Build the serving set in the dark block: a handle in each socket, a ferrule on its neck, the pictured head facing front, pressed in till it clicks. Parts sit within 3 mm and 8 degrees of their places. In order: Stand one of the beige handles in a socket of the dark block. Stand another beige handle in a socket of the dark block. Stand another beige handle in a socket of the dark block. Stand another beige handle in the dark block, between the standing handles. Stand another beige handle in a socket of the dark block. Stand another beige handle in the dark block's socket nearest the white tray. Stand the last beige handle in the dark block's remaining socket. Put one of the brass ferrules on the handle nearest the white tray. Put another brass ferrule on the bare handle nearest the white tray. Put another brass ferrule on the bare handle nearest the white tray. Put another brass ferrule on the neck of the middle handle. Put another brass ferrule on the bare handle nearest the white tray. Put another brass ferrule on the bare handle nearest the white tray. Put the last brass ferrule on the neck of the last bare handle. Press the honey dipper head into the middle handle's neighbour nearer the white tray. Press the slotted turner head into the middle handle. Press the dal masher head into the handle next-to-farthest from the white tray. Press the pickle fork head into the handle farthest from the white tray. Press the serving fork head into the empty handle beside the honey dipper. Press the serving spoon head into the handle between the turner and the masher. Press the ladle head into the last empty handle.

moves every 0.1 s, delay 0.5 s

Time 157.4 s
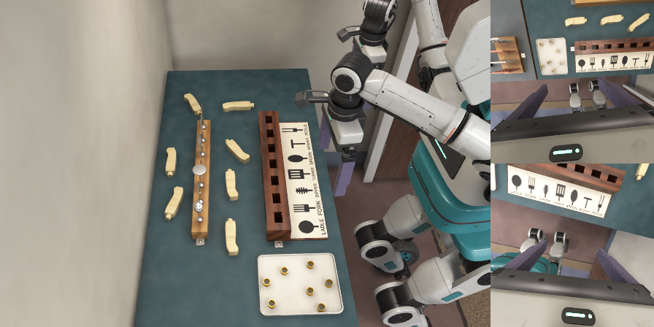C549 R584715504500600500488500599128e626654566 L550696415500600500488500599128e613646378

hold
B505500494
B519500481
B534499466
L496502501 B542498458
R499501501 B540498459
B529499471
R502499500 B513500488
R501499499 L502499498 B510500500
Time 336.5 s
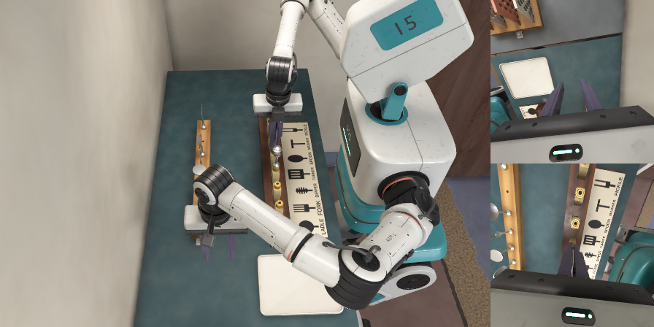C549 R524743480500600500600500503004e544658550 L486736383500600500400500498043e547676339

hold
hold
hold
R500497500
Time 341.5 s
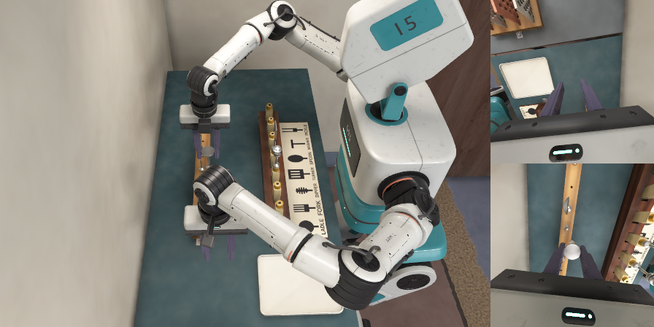C549 R480740472499600500600501503038e527666530 L486736383500600500400500498043e547676339

R541484541e535503542
R540485541e536507540
R537487538e534510535
R533490533
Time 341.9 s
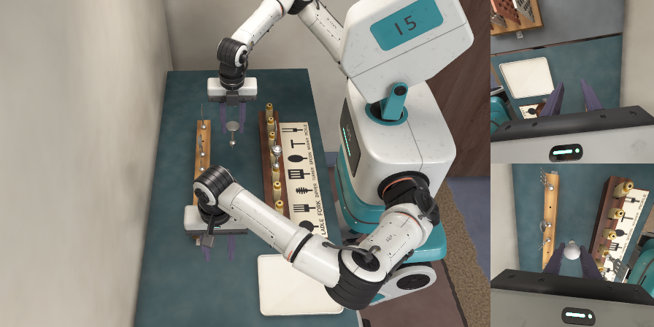C549 R497732489499600500600501503038e541661551 L486736383500600500400500498043e547676339

R525495525
R516500517
R508501509
hold
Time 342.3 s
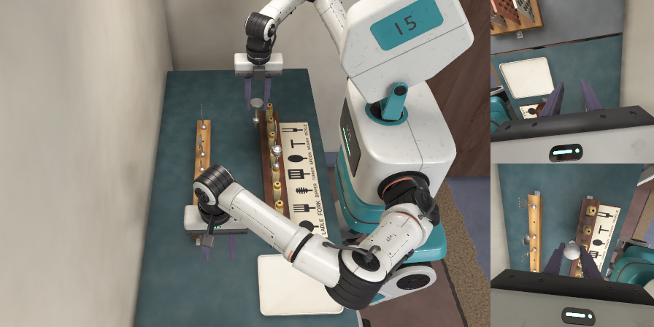C549 R515725506499600499600501503038e557664568 L487736383500600500400500498043e547676339

hold
hold
R500500500
hold
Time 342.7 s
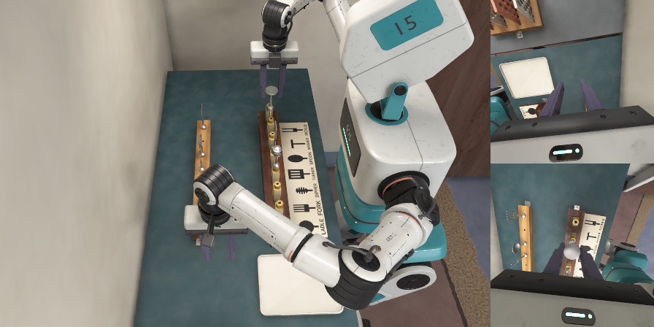C549 R522724513500600500600500503038e564669575 L486736383500600500400500498043e547676339

hold
R500501497
R500502495
R500503495
R501504497
R501506499
R500509500
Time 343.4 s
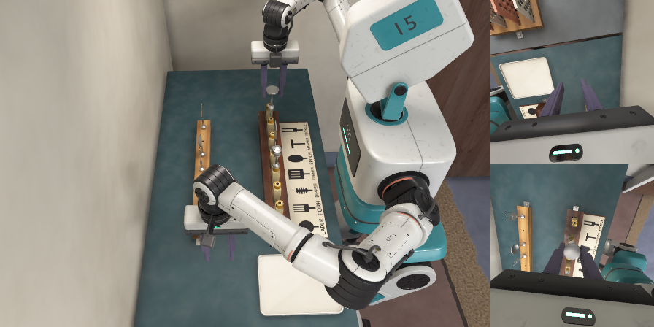C549 R523725513500600500600500503038e564669575 L486736383500600500400500498043e547676339

R500511500501501499500
R500512499
R500513499500500500500
R500515500
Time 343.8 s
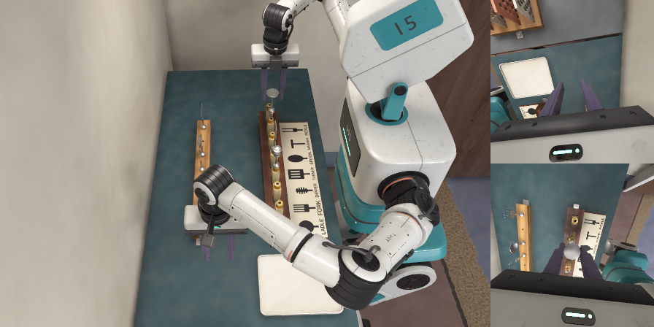C549 R523726511500600500600500503038e563668574 L486736383500600500400500498043e547676339

R500515501e501503502
R500517501
R500514501
R500514501
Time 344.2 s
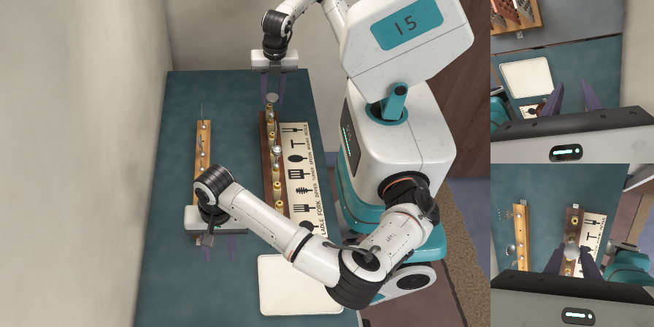C549 R523731511500600501600500502038e562670574 L487736382500600500400500498043e547676339

R501515502
hold
hold
hold
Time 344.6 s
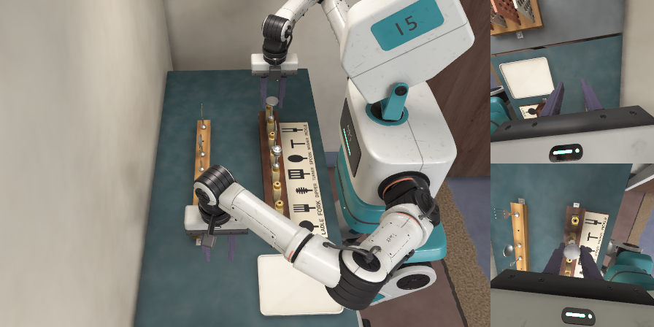C549 R523733511500600501600500502038e562670575 L487736382500600500400500498043e547676339

R501509502
R501503502
R501500501
R502497500
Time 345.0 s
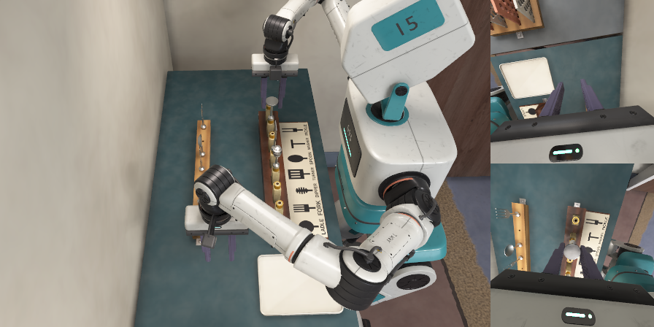C549 R522733511499600500600501502038e562670575 L487736382500600500400500498043e547676339

R502496500
R501497500
hold
hold
hold
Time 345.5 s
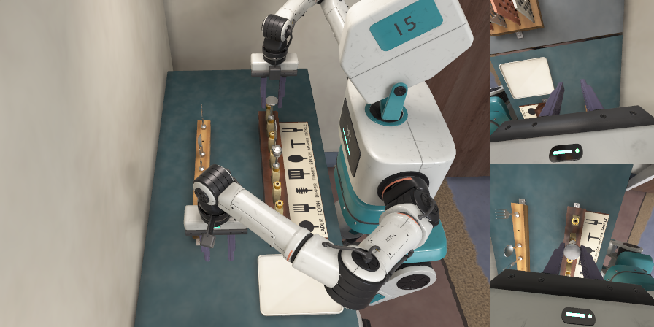C549 R523733511500600501600500502038e562670575 L486736382500600500400500498043e547676339

R501502500
R501503500
hold
R501501500
hold
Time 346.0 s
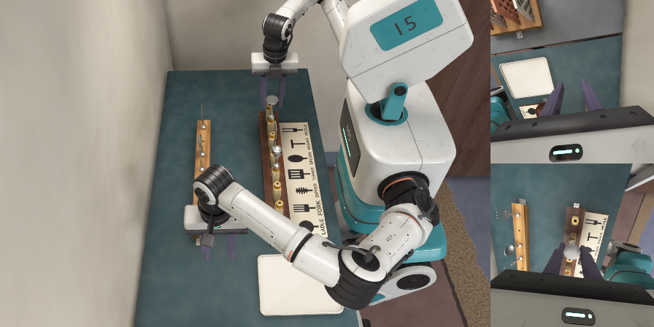C549 R523732511500600501600500502038e562670575 L486736383500600500400500498043e547676339

hold
R501500500500500499520
hold
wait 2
R500500500
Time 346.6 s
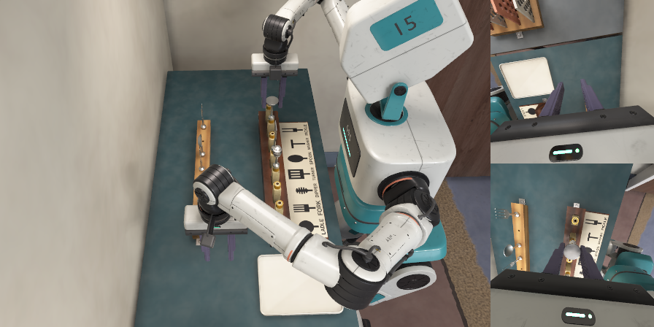C549 R523733511500600501600500502038e562670575 L486736382500600500400500498043e547676339

hold
R499498500
R499484500
R496470497
R479474486e489480480
R461487475e475477468
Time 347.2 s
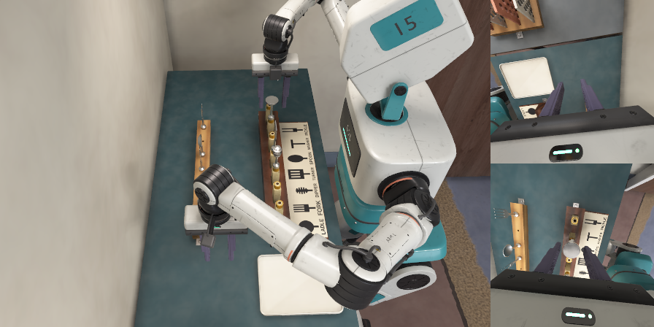C549 R523733511500600501600500502058e562670575 L486736382500600500400500498043e547676339

R452502470e466484463
R451512468e463493463
R451517468e464499463
R451519469e465504462
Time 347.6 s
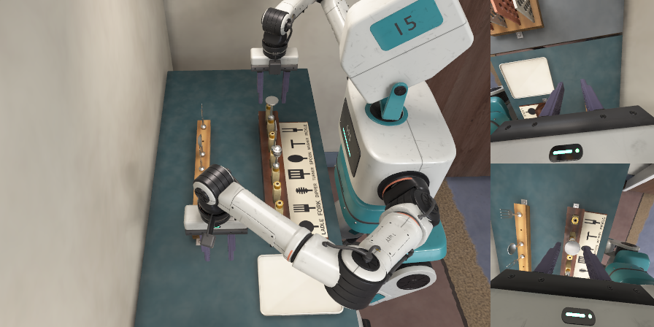C549 R521725510500600500600500502058e560665570 L487736383500600500400500498043e547676339

R451521469e467508461
R452521469e469512460
R456521472e472515462
R461520476e477517467
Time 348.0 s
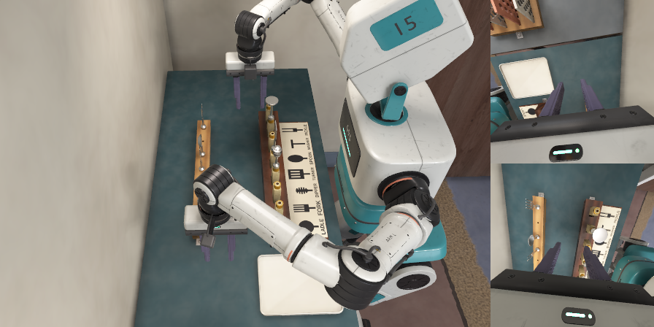C549 R501726498501600501600499502058e544661554 L486736383500600500400500498043e547676339

R471518482499500502500e484514476
R482514489e491510486
R491508496e496505494
hold
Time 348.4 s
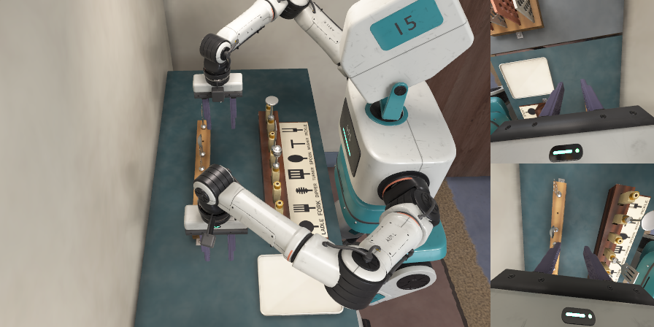C549 R480735485502600501600498502058e529666536 L486736382500600500400500498043e547676339

hold
hold
hold
R500516499
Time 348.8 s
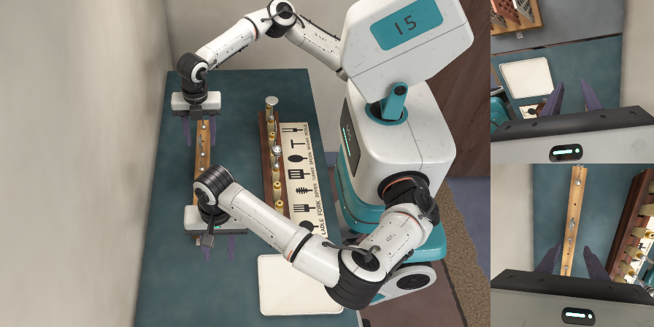C549 R469741478500600500600500502058e524671528 L486736382500600500400500498043e547676339

R500533499500499500500
R500543500
R500543501
R500535500499500500500
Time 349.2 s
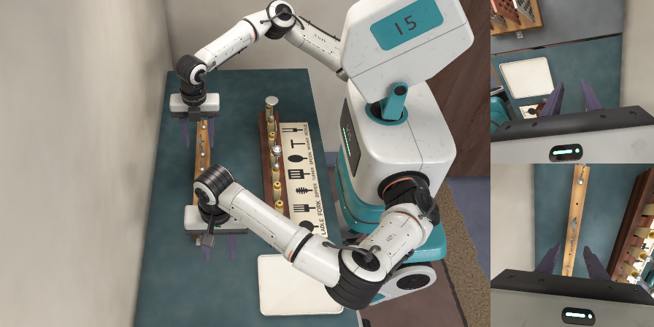C549 R468742478500600500600500502058e524671529 L486736382500600500400500498043e547676339

R500525500
R500513500
hold
hold
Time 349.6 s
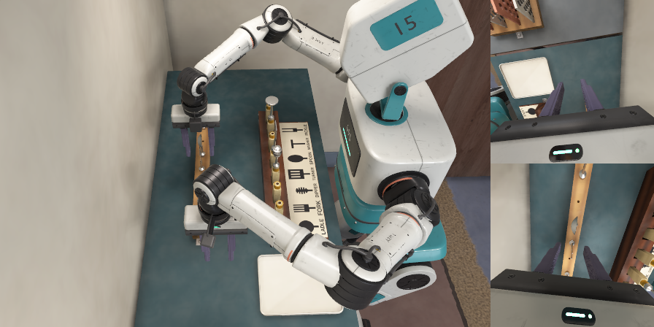C549 R468756478500600500600500503058e521677530 L486736383500600500400500498043e547676339

hold
hold
R500500500500500500460
R500500500500500500460
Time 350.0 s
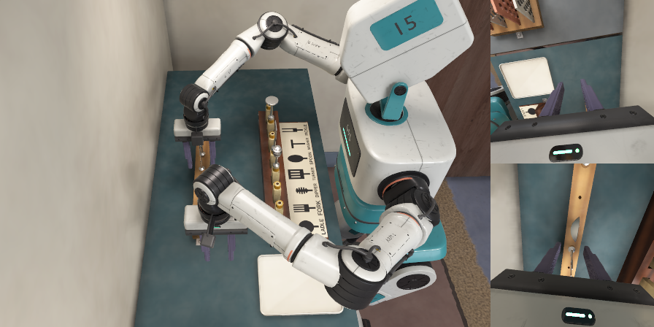C549 R468765478500600500600500503058e520680530 L486736382500600500400500498043e547676339

R500500500500500500460
hold
R500500500500500500460
R500500500500500500470
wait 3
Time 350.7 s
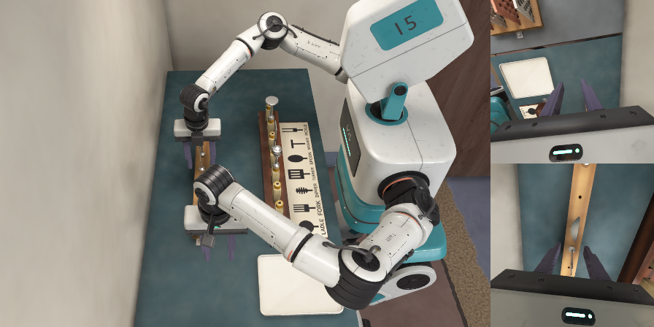C549 R468765478500600500600500503030e520680530 L486736382500600500400500498043e547676339

hold
R500492500
R500477501e505487499
R508468509
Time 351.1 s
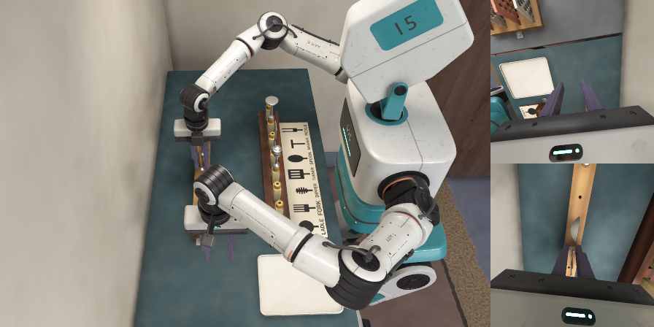C549 R468765478500600500600500503007e520680530 L486736382500600500400500498043e547676339

R523469524
R534474536
R539478540
R540481541
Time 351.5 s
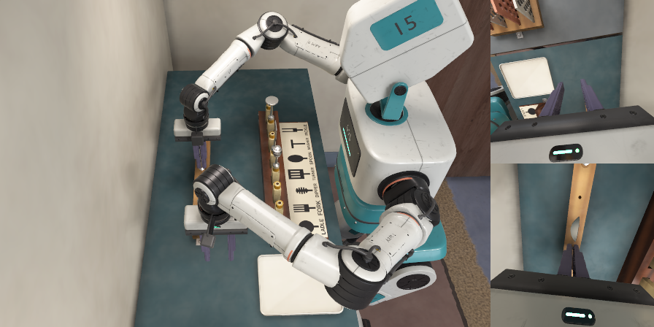C549 R468762478500600499600500503004e521678530 L486736383500600500400500498043e547676339

R540482541e535492543
R540482542e538496541
R540483542e539502540
R540484542
